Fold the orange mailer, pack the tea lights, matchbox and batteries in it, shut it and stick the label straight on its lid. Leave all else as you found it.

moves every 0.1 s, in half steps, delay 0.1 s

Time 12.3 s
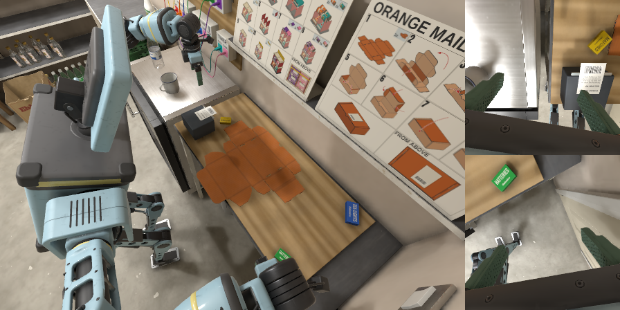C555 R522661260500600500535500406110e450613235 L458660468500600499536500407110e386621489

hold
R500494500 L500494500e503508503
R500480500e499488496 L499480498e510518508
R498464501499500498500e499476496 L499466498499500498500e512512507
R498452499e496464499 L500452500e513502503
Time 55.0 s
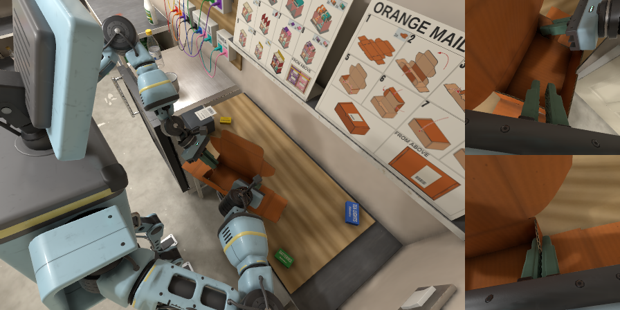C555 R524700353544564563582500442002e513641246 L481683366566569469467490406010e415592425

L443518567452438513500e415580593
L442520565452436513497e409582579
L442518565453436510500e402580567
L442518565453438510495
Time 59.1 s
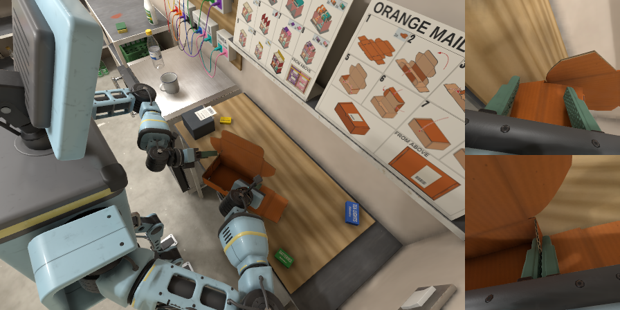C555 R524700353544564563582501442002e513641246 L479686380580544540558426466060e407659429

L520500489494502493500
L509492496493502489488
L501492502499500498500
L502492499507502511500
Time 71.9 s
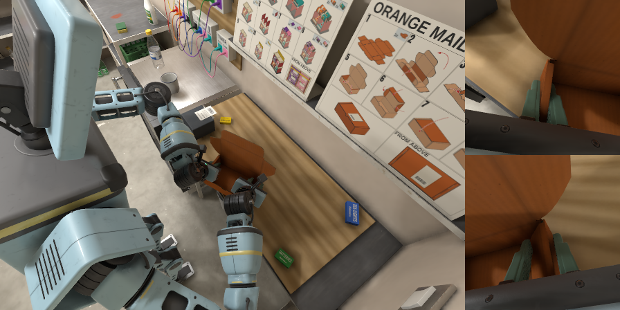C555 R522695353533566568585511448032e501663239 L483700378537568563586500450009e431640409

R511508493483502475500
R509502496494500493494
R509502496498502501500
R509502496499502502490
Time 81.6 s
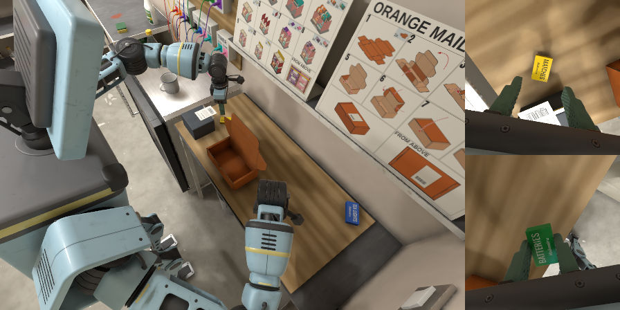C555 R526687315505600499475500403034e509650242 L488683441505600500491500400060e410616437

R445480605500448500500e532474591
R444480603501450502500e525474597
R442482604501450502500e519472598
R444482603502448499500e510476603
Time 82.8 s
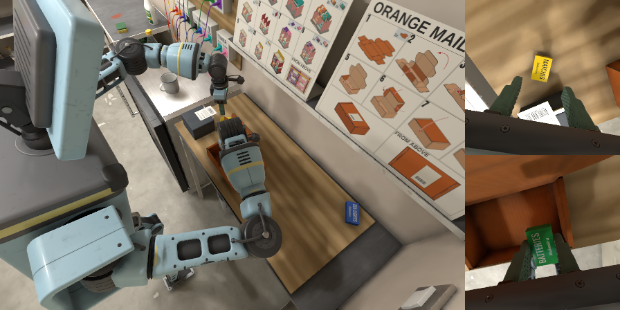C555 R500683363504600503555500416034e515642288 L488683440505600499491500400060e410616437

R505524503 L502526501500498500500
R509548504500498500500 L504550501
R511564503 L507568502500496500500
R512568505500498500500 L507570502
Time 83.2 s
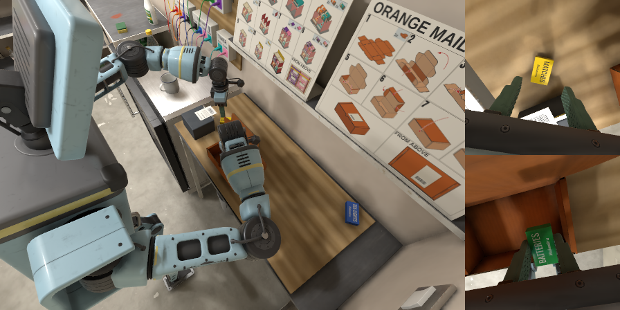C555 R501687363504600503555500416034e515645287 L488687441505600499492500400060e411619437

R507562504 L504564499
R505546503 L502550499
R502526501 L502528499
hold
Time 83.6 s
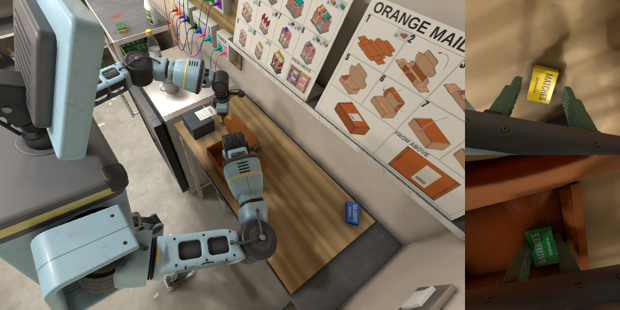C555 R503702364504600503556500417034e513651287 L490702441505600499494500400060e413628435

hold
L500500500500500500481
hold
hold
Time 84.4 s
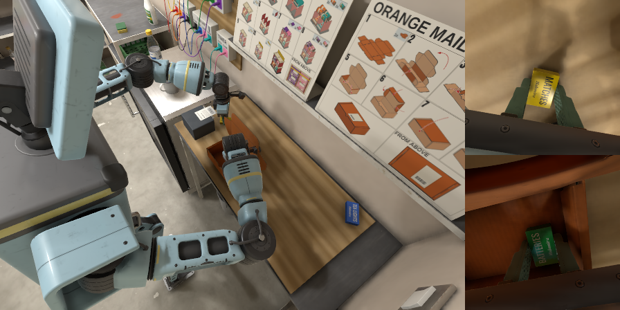C555 R503703364504600503556500417036e513651287 L490704441505600500494500400036e413629434

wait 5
L498500501
hold
hold
hold
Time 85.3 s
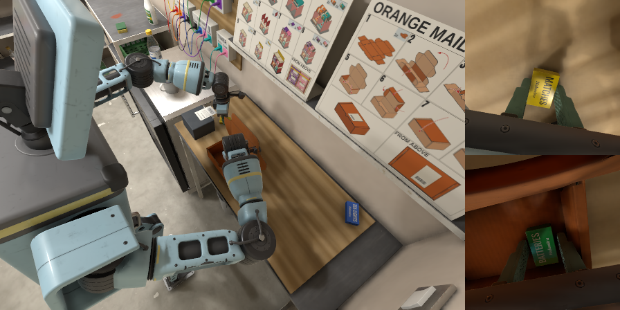C555 R503703364504600503556500417044e513651287 L489703441505600500494500400035e413628435

R495460497e508478500 L496458499500498500500e494468508
R494420491500500500507e514460498 L495416497500496500500e488444511
R505402480502500493500e515452486 L509392487501486502500e505440495
R524412467503502489512e517456471 L526394475502476506500e528448472
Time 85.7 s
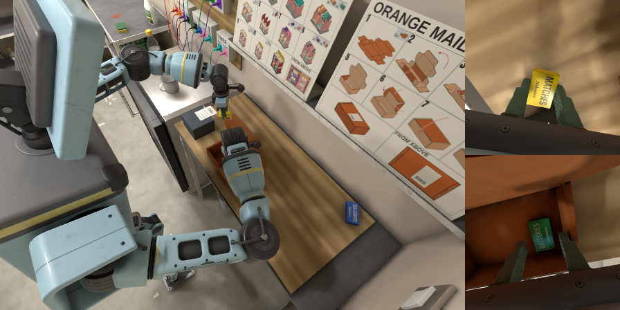C555 R502694364505600503556500417049e514647287 L489694441506600500495500400035e411622436

R557436448507504480500 L537388466502470506500e539448459
R579464432510506468514 L533390460502466506500e536448456
R585478422513512463500 L509392454502460506500e517442469
R580490419514518465511 L479406443502458506500e493440489
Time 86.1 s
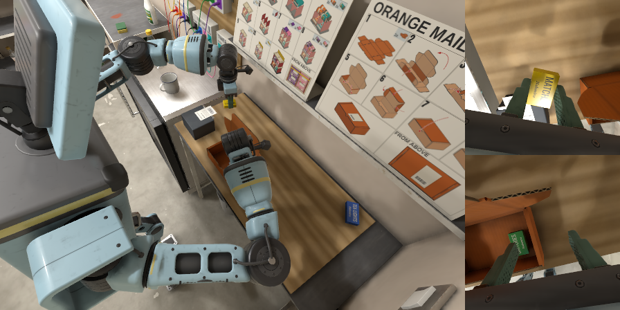C555 R516679351524597509552495415075e518639274 L496667433501600502521502402035e418610428

R581504429513522472500 L453432438503460503500e467444515
R582524441511524479504 L433464433503464503500e452454529
R589536452508528483500 L436496420501470502500e462466522
R597540458508532483500 L452516403499474498500
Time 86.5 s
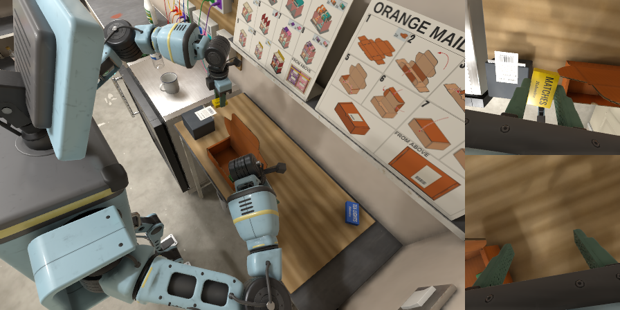C555 R534682336545589512535495407090e516638254 L485654418497600504548505412035e413598430

R603544467509536485500 L477544396499482496500
R607544474507540488500 L504564398498492494500
R600536486505542488500 L518578404498498494500
R586528496503542489500 L519586414498500494500e545528466
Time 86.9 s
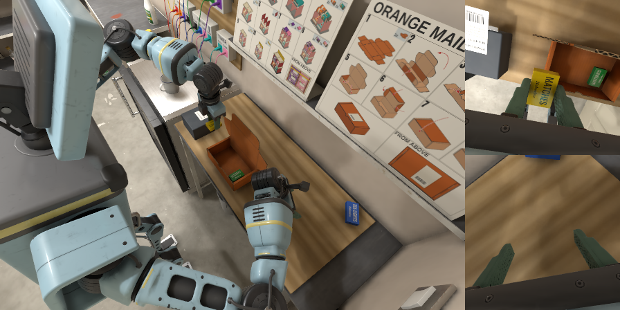C555 R554690330555584504511497401090e514642251 L481662398500600504558503418035e413597429

R554516500502530491500 L514584434498502494500
R521504503 L511576454498502494500
L506554474
R499498502500500500500 L502522491
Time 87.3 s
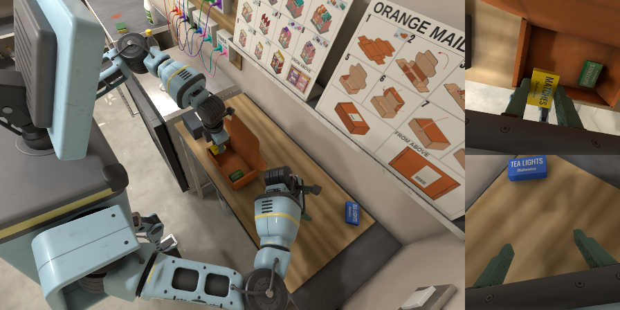C555 R567694329559580493489499401090e515645258 L485682383504600504557501418035e422605423

hold
hold
L507520504
L514544507
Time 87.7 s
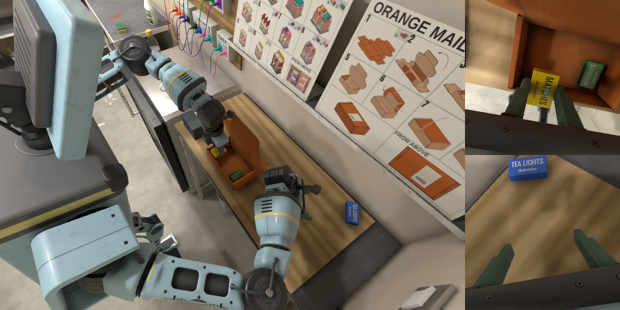C555 R567694329559580493489499401090e515645258 L485684382505600503557500418035e423606423

L512564505
L504570501e511536493
L500564500e509532494
L500548500e505526497
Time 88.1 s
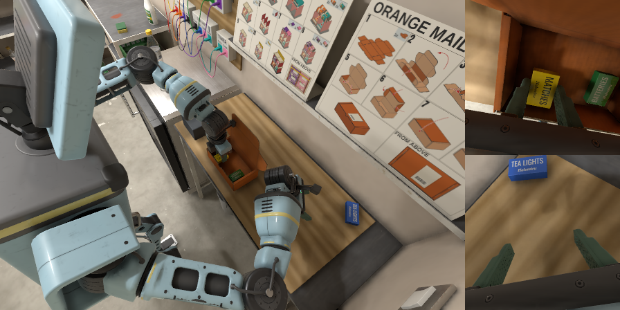C555 R567694329559580493489499401090e515645258 L487698383504600503557500418035e425614421

L500528500e502516499
R500500500 L500508500500498500509e500504500
hold
hold
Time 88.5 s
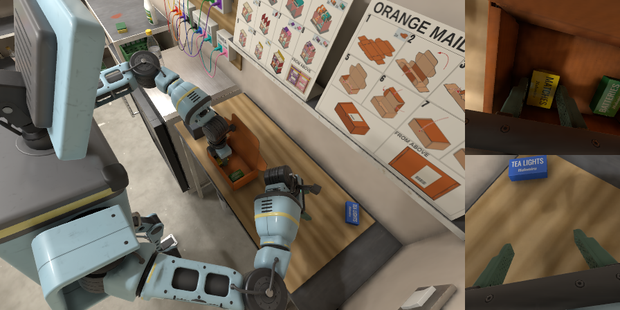C555 R567694329559580493489499401090e515645259 L487703383504600503558500419044e426618421

hold
L500494500
L500466500
L501434502500500500503
L497412505499500498500e484446510
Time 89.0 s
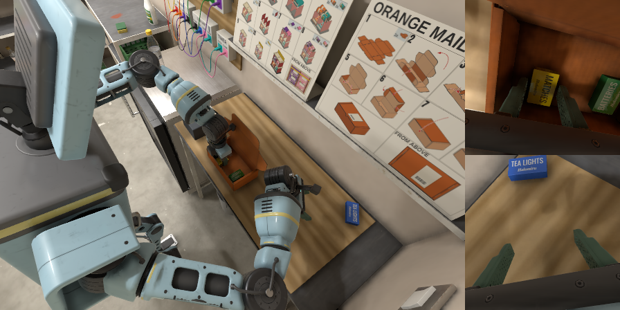C555 R567694329559580493489499401090e515645258 L487700383504600503558500418044e426616421

L489410513503502495497e475442517
L472444544509502487500e454450539
L453484572514502482500e436462556
L449502573513502480500e434476556
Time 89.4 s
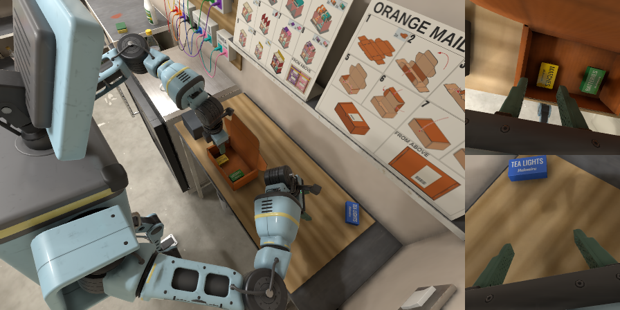C555 R567694329559580493489499401090e515645259 L484683388510599507557500418044e419605426

L459500558510502483500e443482544
L477502531506502492500
L496498509
hold
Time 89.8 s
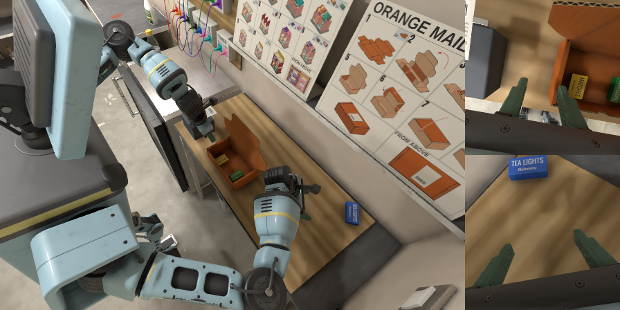C555 R567694329559580493489499401090e515645259 L475683400521597514556499417044e407601435

hold
R501498502
R501496502 L500498500
Re506502498 L500498500502500499500e499504504
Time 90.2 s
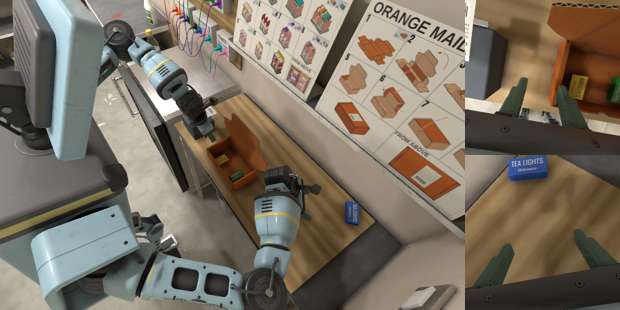C555 R567694329559580493489499401090e515645259 L475683400521597514556500417044e408601435

R500498500e509510496 L500498500e500508508
Re511518495 L500498500500500500500e499514513
Re511520495 L502492501e497514513
Re511526495 Le499518513
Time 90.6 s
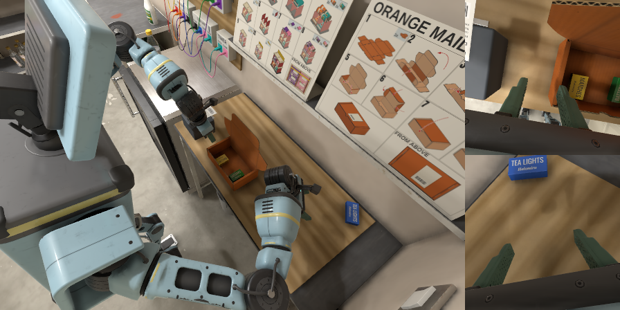C555 R567694329559581493489499401090e517647258 L475683400522597515556500417044e408603437

Re514530496 Le499520511
Re514530498 Le499524511
Re512532499 Le497526511
Re510530499 L500496500e496524507
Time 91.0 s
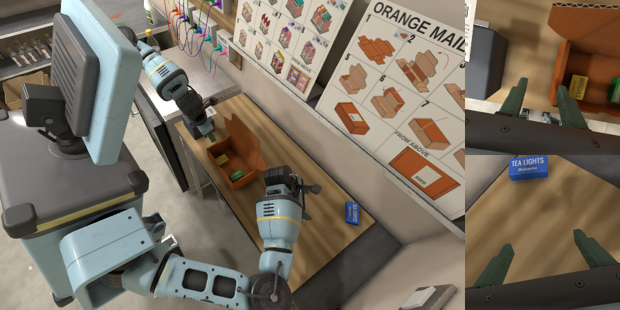C555 R567694329559581493489499401090e520653258 L475683400522597514556500417044e408608439

Re511532501 Le498526507
R500500500e509532502 L500500500e497528505
Re509530502 Le497524505
Re507526502 L502500499e497522503
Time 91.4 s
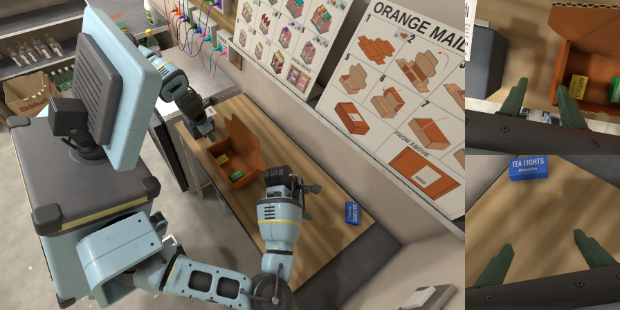C555 R567694329559580493489499401090e522660258 L475683400522596515556500417044e407614441

R500502500e507522502 Le499520502
Re505518503 L500502500e498516501
Re505514503 Le498512501
hold
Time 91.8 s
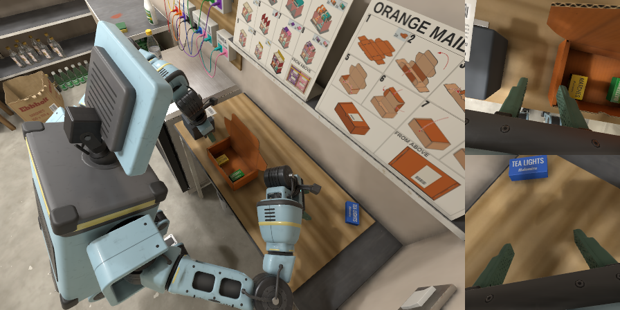C555 R567694329559580493489499401090e523665258 L475683400522596515556500417044e406618442

R500502500
hold
hold
hold
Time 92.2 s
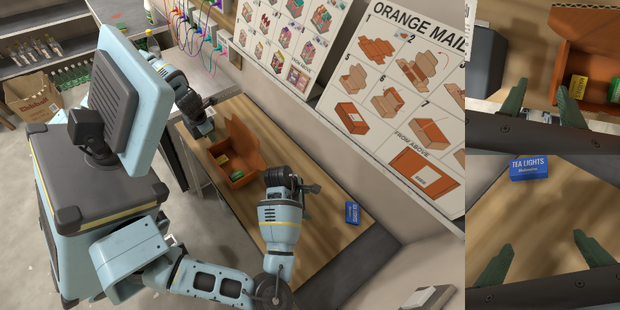C555 R567694329559580493489499401090e524666259 L475683400522596515556500417044e406619442

hold
R543498497500506500508 L501494518497524497500
R587494494502514499516 L502484541494550491500
R609492497501516498500 L502480555493562489500
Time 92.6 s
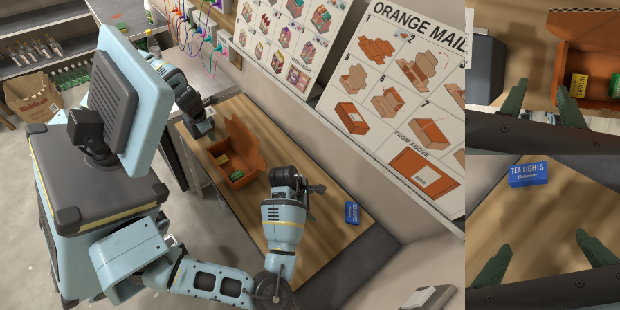C555 R573693328559580491486499401102e524666260 L475682403525596510544498410044e404620443

R615490497499516496500 L503478559493568489500
R608492493499516496500 L505476559493572487500
R589492493501512498500 L503478559493572487500
R551496497501506498500 L502478557495572487500e466536519
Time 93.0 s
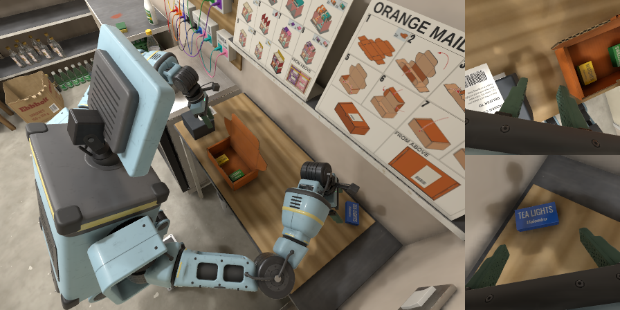C555 R595692328559580484475499403106e526664271 L476677414534594492500491400044e390629454

R516498500 L504478555495570487500e478528512
R502500499e502494499 L504478555495570487500
L502476555495570487500
L503480551495564489500
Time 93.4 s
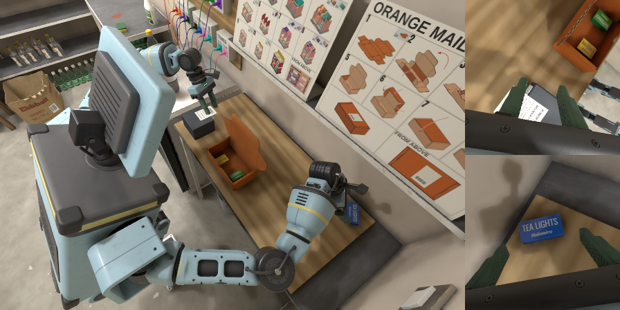C555 R601691327559579483472500404106e526663274 L477671428531589466443489419044e385637457

L503486543496554491500
L502492524497534495500
hold
L500500500502502499500
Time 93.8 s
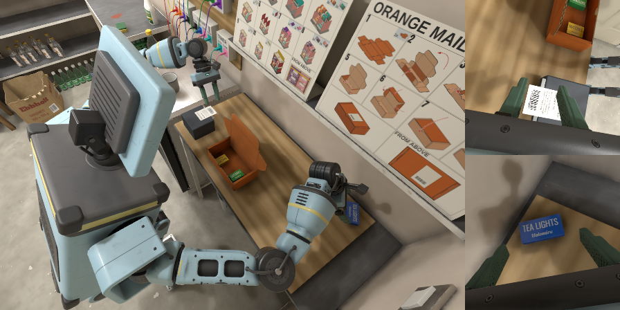C555 R601691327559579483472500404106e526663274 L477669436522586454419490442044e391641456

hold
R502502499
R516520498
R533542493
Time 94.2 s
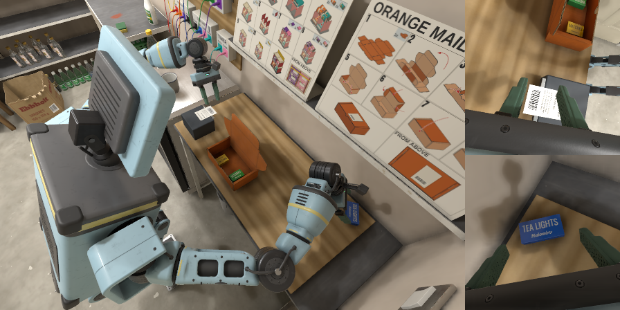C555 R602692327559579483472500404106e526663274 L477669436522586454419491443044e391641456

R539552492
R535546491
R521528494
hold
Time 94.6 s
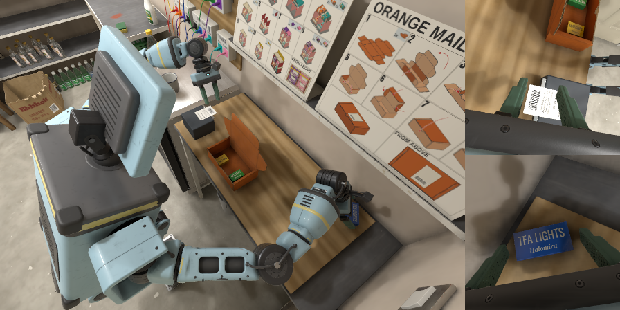C555 R610702326559579483472500404106e526666277 L477669436523586455419491442044e391640456

hold
R499500498500500500481
hold
R500500500
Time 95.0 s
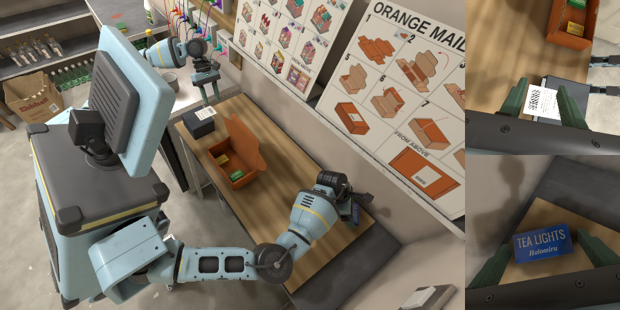C555 R610702325559579483472500404092e526667278 L477669436523586455419491442044e391640456

hold
R500500500500500500493
R500500500
hold
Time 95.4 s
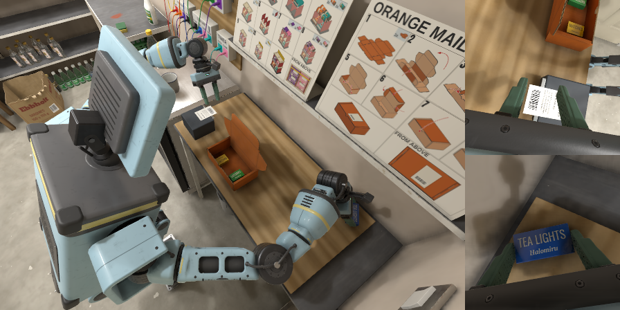C555 R610702325559579483472500404081e526667278 L477669436523586455419491442044e391640456

hold
R488464501
R470432504501498502500
R437444504505492503500
R405480502506488507500e494500429
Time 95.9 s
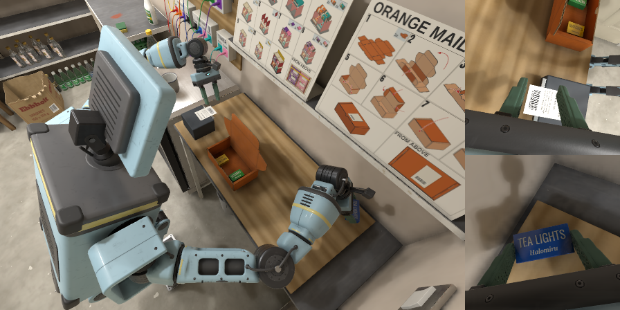C555 R607695326559579484473500404081e526664276 L477669436522586455419491442044e391640456

R392492497506486509500 L499500498
R382492498508484508500
R379484494510482508500
R380470490510478508500
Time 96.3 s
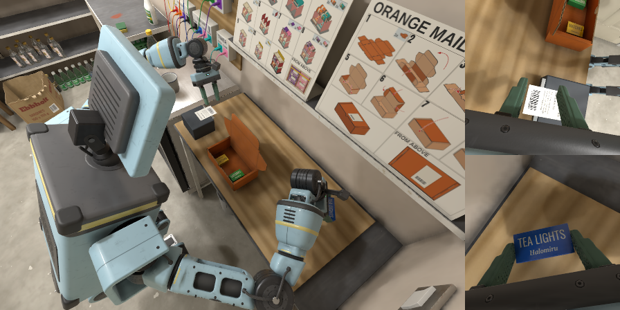C555 R584691326556582494483505401081e524665260 L477669436523586455419491442044e391640456

R386456490508476508500e483482442
R392446497508474506500e486474454
R392442514507474504500e494476477
R392448530506474500500
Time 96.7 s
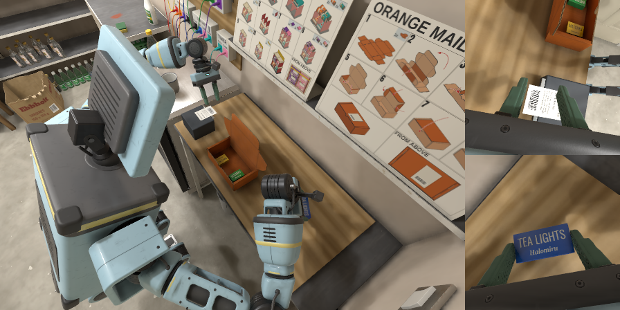C555 R555680324552584512504512401081e520662247 L477669436523586454419491442044e391640456

R395458548504476499500
R394470563501478498500e520470555
R399480574499478496500e521444565
R403488581499478496500e517430574
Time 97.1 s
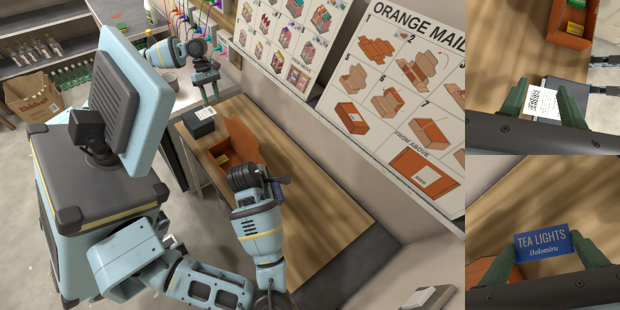C555 R532671335551583523521513403081e523657252 L477669436522586455419491442044e391640456

R411496587497480495500e515428589
R419504593496480493500e507440606
R429510601497480495500e501450607
R436514605496478493500e493468616
